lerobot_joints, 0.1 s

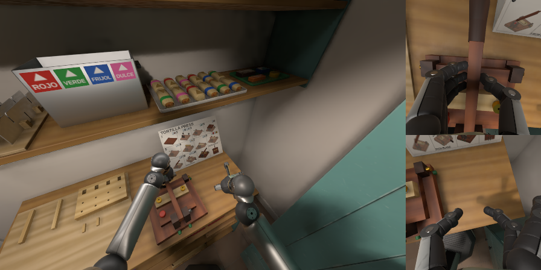R joints -3 12 -30 124 27 -85 76, 491 -111 173, 51 11 -85, 32 -95 6, 39, tips 0 -30 145, 23 102 129, 0 28 147, -23 102 129. L joints 10 7 -15 102 5 -101 129, 539 205 117, 17 11 -98, 49 -87 -1, 19, tips 0 19 144, 23 -18 146, 0 -18 146, -23 -18 146. Torso joints 937. Base. Head 0 41. Camera 139 0 811, 75 0 -66, 0 -100 0
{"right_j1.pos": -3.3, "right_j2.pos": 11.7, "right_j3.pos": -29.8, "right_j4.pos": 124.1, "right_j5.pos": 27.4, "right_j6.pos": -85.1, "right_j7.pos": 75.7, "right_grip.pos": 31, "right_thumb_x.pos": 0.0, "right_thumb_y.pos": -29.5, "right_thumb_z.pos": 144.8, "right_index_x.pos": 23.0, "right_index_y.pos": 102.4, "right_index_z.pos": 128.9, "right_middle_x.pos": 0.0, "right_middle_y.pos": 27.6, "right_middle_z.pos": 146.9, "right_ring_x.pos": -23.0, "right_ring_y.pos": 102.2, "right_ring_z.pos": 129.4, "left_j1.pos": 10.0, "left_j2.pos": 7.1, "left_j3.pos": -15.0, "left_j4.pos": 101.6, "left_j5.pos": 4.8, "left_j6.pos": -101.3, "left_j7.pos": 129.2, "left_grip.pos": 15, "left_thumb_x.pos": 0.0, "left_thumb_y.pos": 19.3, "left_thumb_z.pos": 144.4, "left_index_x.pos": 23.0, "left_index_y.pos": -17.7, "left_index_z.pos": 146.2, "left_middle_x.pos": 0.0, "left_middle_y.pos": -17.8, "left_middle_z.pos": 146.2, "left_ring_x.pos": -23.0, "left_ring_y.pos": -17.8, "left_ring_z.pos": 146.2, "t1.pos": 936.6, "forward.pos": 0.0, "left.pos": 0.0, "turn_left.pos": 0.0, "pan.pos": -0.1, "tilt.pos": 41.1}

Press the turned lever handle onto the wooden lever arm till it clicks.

{"right_j1.pos": -3.3, "right_j2.pos": 11.7, "right_j3.pos": -29.9, "right_j4.pos": 124.2, "right_j5.pos": 27.4, "right_j6.pos": -85.1, "right_j7.pos": 75.7, "right_grip.pos": 31, "right_thumb_x.pos": 0.0, "right_thumb_y.pos": -29.2, "right_thumb_z.pos": 144.7, "right_index_x.pos": 23.0, "right_index_y.pos": 101.9, "right_index_z.pos": 129.6, "right_middle_x.pos": 0.0, "right_middle_y.pos": 27.5, "right_middle_z.pos": 146.8, "right_ring_x.pos": -23.0, "right_ring_y.pos": 102.0, "right_ring_z.pos": 129.6, "left_j1.pos": 9.7, "left_j2.pos": 7.2, "left_j3.pos": -15.2, "left_j4.pos": 102.0, "left_j5.pos": 4.9, "left_j6.pos": -101.4, "left_j7.pos": 129.4, "left_grip.pos": 4, "left_thumb_x.pos": 0.0, "left_thumb_y.pos": 7.6, "left_thumb_z.pos": 140.4, "left_index_x.pos": 23.0, "left_index_y.pos": -11.1, "left_index_z.pos": 144.3, "left_middle_x.pos": 0.0, "left_middle_y.pos": -12.5, "left_middle_z.pos": 144.4, "left_ring_x.pos": -23.0, "left_ring_y.pos": -11.8, "left_ring_z.pos": 144.3, "t1.pos": 936.6, "forward.pos": 0.1, "left.pos": 0.1, "turn_left.pos": 0.0, "pan.pos": -0.1, "tilt.pos": 41.1}
